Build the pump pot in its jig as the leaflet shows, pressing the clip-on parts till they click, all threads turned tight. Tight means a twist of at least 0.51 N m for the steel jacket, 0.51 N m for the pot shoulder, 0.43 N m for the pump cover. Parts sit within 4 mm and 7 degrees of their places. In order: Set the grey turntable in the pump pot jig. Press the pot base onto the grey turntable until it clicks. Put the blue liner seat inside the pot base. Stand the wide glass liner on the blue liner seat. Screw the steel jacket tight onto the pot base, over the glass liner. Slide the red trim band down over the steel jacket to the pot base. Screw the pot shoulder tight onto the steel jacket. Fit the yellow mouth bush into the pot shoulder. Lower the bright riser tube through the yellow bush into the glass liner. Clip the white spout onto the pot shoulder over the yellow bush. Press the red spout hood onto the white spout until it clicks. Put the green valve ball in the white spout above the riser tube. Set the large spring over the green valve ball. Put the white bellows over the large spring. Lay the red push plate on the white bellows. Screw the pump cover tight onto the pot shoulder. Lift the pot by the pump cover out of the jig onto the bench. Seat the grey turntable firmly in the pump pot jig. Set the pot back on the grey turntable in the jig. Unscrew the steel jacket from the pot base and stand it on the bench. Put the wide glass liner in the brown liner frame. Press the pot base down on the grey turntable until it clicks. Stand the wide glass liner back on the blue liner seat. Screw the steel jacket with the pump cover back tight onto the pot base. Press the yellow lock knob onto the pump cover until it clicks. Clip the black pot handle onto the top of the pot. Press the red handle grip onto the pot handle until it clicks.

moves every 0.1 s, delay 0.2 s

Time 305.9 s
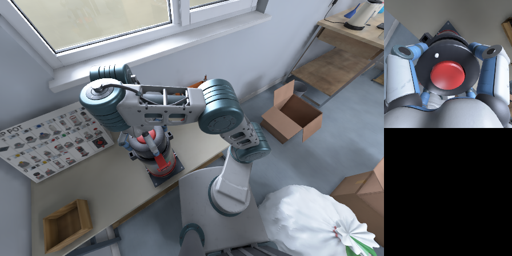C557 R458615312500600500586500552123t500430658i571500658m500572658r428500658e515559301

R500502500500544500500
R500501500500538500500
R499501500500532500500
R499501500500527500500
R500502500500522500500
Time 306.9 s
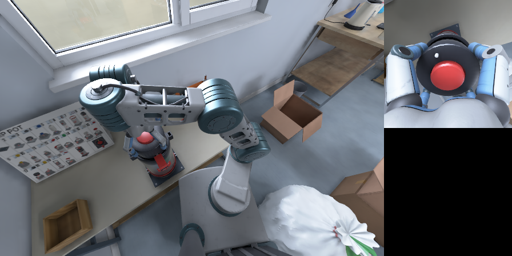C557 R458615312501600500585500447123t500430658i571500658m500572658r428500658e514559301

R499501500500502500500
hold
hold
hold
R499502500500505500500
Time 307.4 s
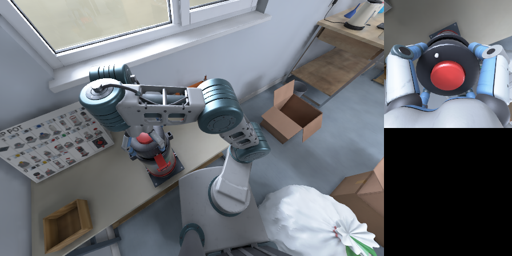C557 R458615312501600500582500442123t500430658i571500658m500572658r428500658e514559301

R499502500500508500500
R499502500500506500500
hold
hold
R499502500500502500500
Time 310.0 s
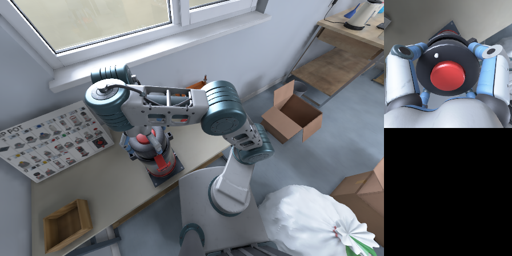C557 R458615313500600500569500428123t500430658i571500658m500572658r428500658e517559300

R499510501
R499507501
R499504500
R499502500
R499500501
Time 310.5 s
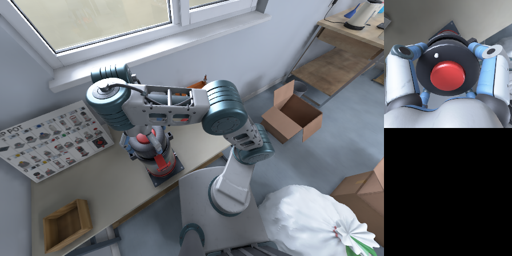C557 R458615312500600500569500428123t500430658i571500658m500572658r428500658e517559300

hold
hold
hold
R500499500
R500497500
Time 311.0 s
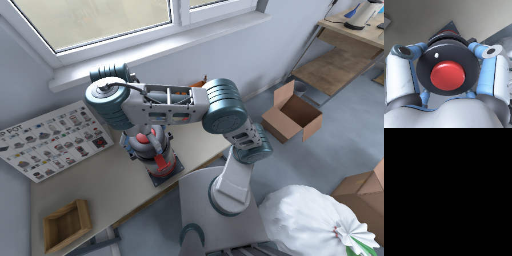C557 R458615312500600500569500428123t500430658i571500658m500572658r428500658e517558301

R500495500
R500493500
R500492500
R500494500
R501495499
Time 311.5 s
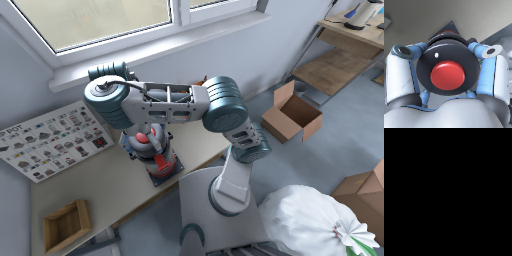C557 R458614312501600500569500428123t500430658i571500658m500572658r428500658e517557301

R501496499
hold
hold
R501499500
R501501500
R501501500
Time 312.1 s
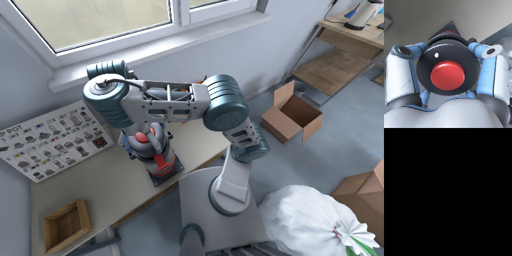C557 R458613312501600500569500428123t500430658i571500658m500572658r428500658e517557301

R501501499
R501501499
R500502500
hold
hold
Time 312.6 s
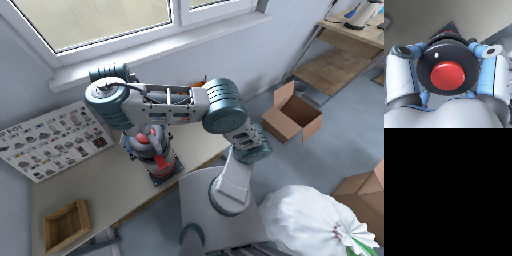C557 R458615312500600500569500428123t500430658i571500658m500572658r428500658e517558300

hold
R500503500
R500505500
R500507500
R500508501
R500509500
hold
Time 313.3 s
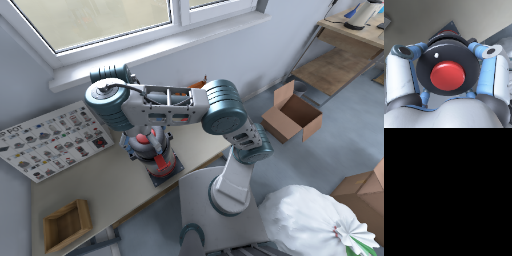C557 R458615312500600500569500428123t500430658i571500658m500572658r428500658e517559300

R499509501
hold
hold
hold
R499507500
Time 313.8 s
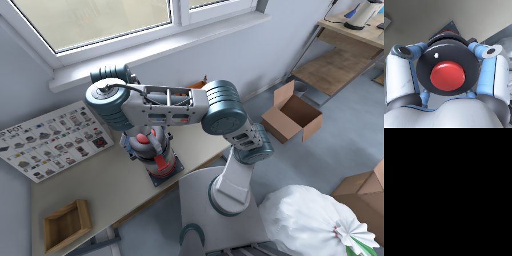C557 R458615312500600500569500428123t500430658i571500658m500572658r428500658e516559300

R499504500
R500502501
R500500501
hold
hold
hold
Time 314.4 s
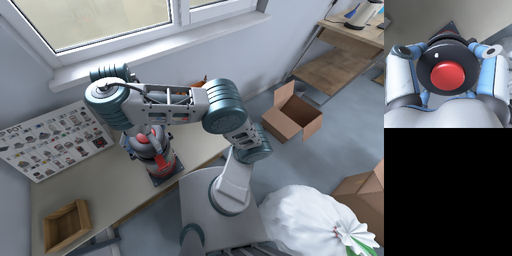C557 R458615312500600500569500428123t500430658i571500658m500572658r428500658e517558301

R500498500
R500496500
R500495500
R500493500
R501493500
R500494500
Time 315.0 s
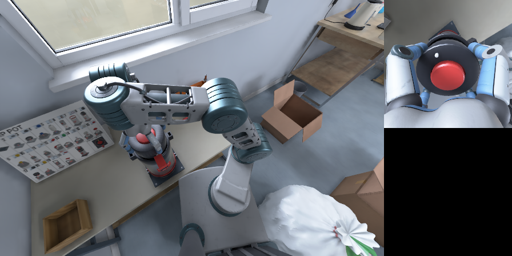C557 R458614312501600500569500428123t500430658i571500658m500572658r428500658e517557301

R501495499
hold
R501493500
hold
hold
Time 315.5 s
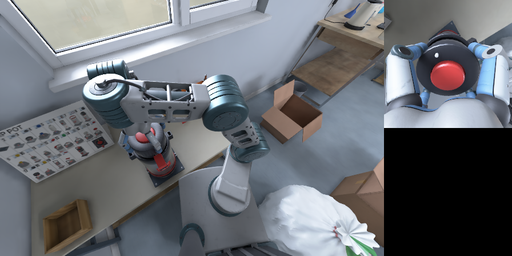C557 R458613312501600500569500428123t500430658i571500658m500572658r428500658e517556302

hold
R501497499
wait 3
R501498499
hold
hold
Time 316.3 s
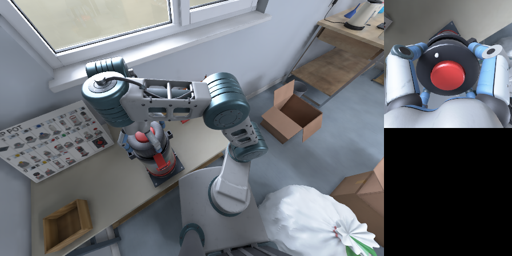C557 R458612312501600500569500428123t500430658i571500658m500572658r428500658e517556302

hold
R501499500
R501501500
R501502500
R501501499
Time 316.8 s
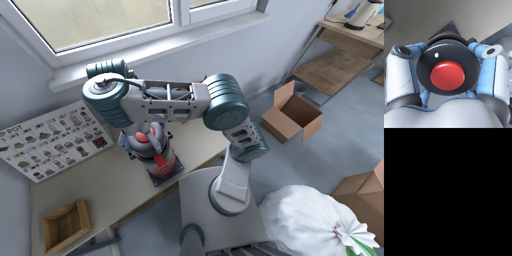C557 R458613312501600500569500428123t500430658i571500658m500572658r428500658e517557301

R501500499
R501500500
hold
R501499500
hold
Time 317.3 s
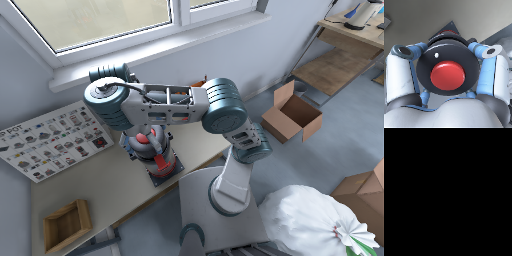C557 R458615312500600500569500428123t500430658i571500658m500572658r428500658e517558301

hold
R500502500e504506497
R500505500e503509496
R501507500
R500508500
R500509500
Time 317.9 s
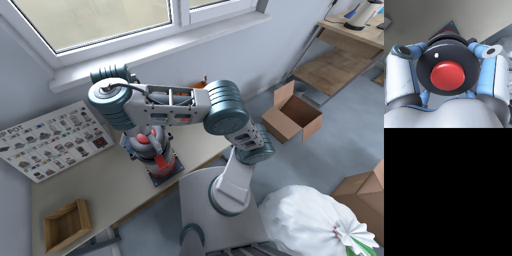C557 R458615312500600500569500428123t500430658i571500658m500572658r428500658e517559300

R500510500
hold
hold
hold
hold
R500507500
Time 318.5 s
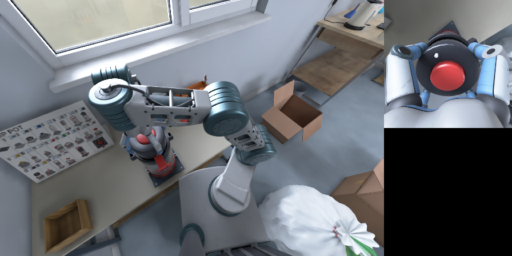C557 R458616312500600500569500428123t500430658i571500658m500572658r428500658e517559300

R500504500
R500503500
R500501500
hold
R500501500
hold
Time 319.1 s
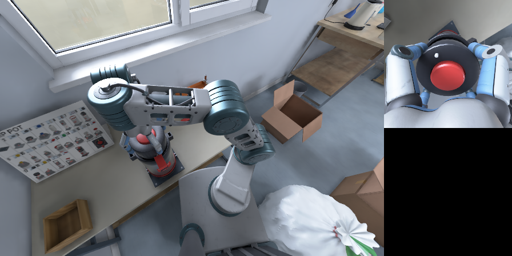C557 R458615312500600500569500428123t500430658i571500658m500572658r428500658e518559300

hold
R500499500
R500496500
R500493500
R501491500
R501489500
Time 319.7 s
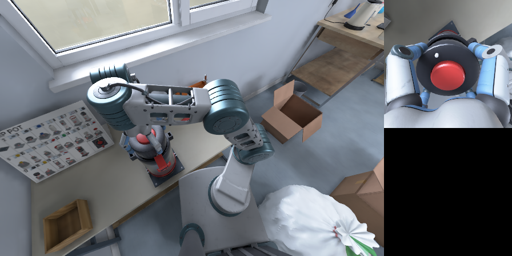C557 R459615312501600500569500428123t500430658i571500658m500572658r428500658e518558300

R501486500
R501485500
R501485500
R500486499
R500487499
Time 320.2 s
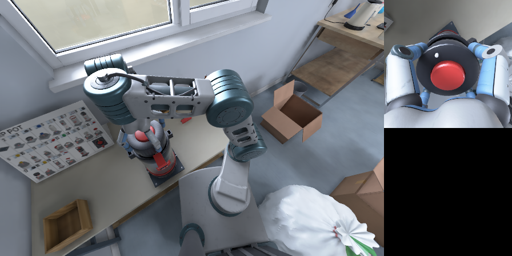C557 R459609312500600500569500428123t500430658i571500658m500572658r428500658e519552303

R501490499
R501494499
hold
R501498500
hold
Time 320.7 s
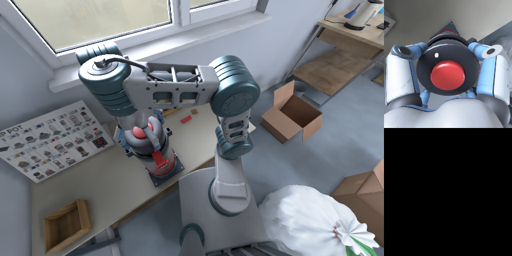C557 R458605312500600500569500428123t500430658i571500658m500572658r428500658e520549306

hold
hold
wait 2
R501499500
hold
hold
